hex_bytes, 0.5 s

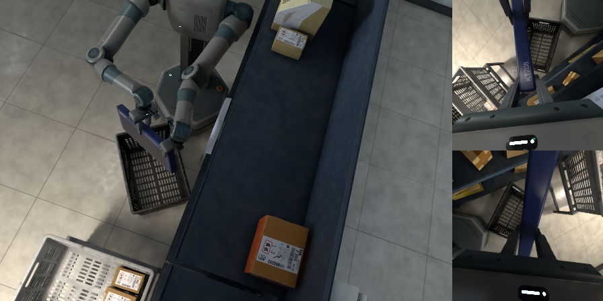R -205 1600 677, -7 98 -20, -77 -18 -61, 37. L -74 1522 536, -23 97 0, 77 18 61, 37. Camera 2612, 12 93 34, 99 -13 0

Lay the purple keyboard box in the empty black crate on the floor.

7D07B49AD800800800BD87B18499A9800800800BDD
